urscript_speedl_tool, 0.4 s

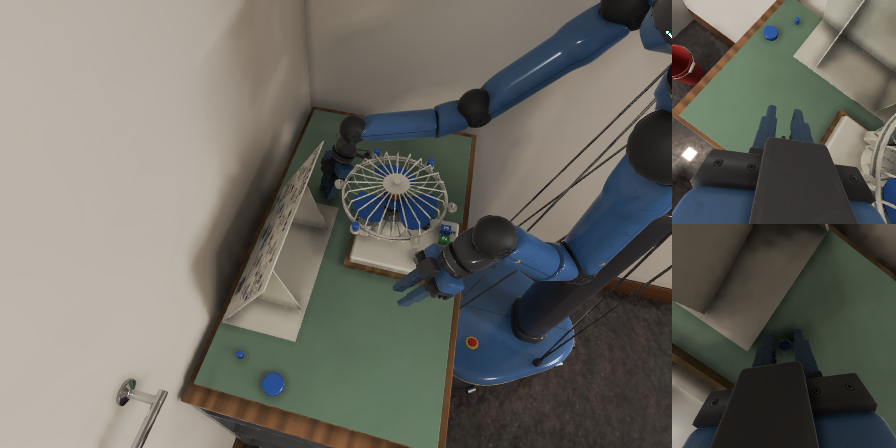R -26 963 783, -33 93 -19, -51 0 86, 28. L 140 781 361, -63 77 -14, -21 0 98, 23. Base. Camera 1806, 0 82 57, 100 0 0

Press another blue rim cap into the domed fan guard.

speedl(in_tool([-0.003, 0.000, 0.005, 0.00, 0.00, 0.00]), a=5) # right
rq_move(255) # right
speedl(in_tool([0.000, 0.000, 0.000, 0.00, 0.00, 0.00]), a=5) # left
rq_move(193) # left
set_base([0.000, 0.000, 0.000])
